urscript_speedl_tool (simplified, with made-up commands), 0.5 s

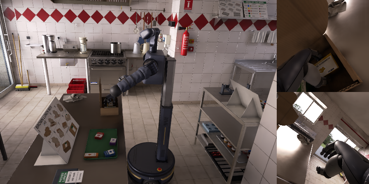R -164 738 2045, -66 74 -8, -74 -67 -10, 35, tips 15 22 124, 21 73 125, 4 72 125, -13 73 122, -28 75 109. L -248 834 1693, 0 100 0, 99 0 14, 52, tips 16 -14 125, 24 -81 126, 6 -81 125, -10 -43 56, -22 -42 51. Base. Camera 1740, 1 38 93, 100 -3 0

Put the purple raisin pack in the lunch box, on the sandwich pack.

right: speedl(in_tool([0.000, 0.000, 0.000, 0.00, 0.00, 0.00]), a=5)
right: rq_move(160)
right: set_thumb([0.000, 0.000, 0.000])
right: set_index([0.000, 0.000, 0.000])
right: set_middle([0.000, 0.000, 0.000])
right: set_ring([0.000, 0.000, 0.000])
right: set_little([0.000, 0.000, 0.000])
left: speedl(in_tool([0.000, 0.000, 0.000, 0.00, 0.00, 0.00]), a=5)
left: rq_move(82)
left: set_thumb([0.000, 0.022, 0.000])
left: set_index([-0.001, -0.016, 0.000])
left: set_middle([0.000, -0.014, 0.000])
left: set_ring([0.000, 0.002, 0.007])
left: set_little([0.000, 0.003, 0.003])
set_base([0.000, 0.000, 0.000])
